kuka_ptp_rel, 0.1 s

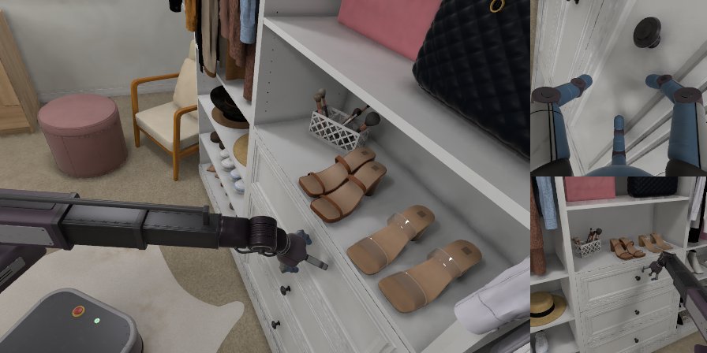R joints 69 144 144 20 -52 -31, 432 -795 152, 48 -48 -74, 52 -52 67, 86, tips 0 -50 147, 44 26 147, -44 26 147. Torso joints 579. Camera -138 -801 917, 73 22 -65, 37 -92 10

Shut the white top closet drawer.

PTP_REL {A1 0.77, A2 -10.0, A3 -10.0, A4 0.53, A5 -0.30, A6 -0.88}
GRIP(88.0)
SET_index({index_x -0.3, index_y -1.2, index_z -0.3})
